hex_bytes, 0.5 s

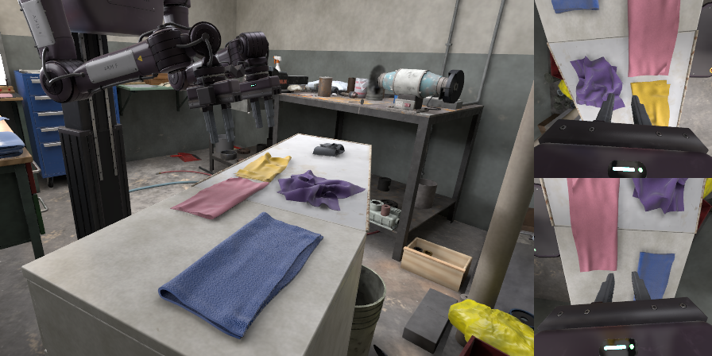R -96 175 747, 19 98 -10, 92 -21 -34, 31. L 2 174 933, 20 98 -10, -80 22 56, 30. Base. Camera 1160, 1 34 94, 100 -4 0

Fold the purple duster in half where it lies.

82780A7FF8027FF7FFB8C7D8802808801801800B9687DCC37F7
